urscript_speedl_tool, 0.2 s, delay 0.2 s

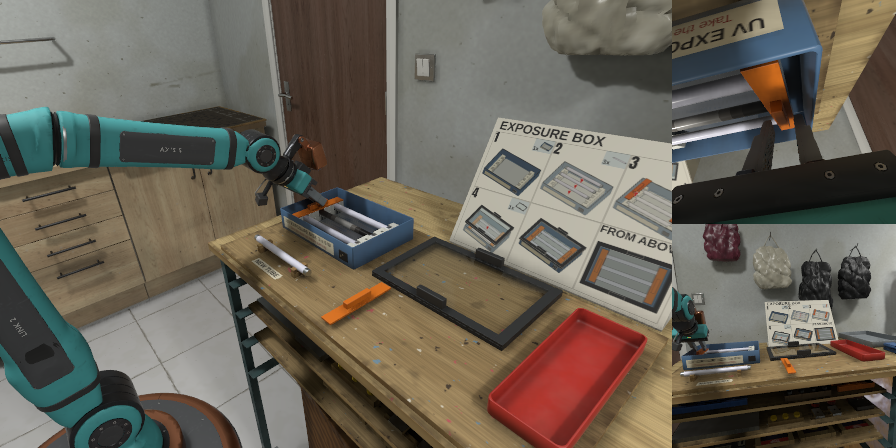R -74 426 975, 53 73 43, -63 0 77, 25. Base. Camera 498, -3 46 89, 100 6 0

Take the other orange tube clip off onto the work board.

speedl(in_tool([0.000, 0.000, 0.000, 0.00, 0.00, 0.00]), a=5)
rq_move(198)
set_base([0.000, 0.000, 0.00])
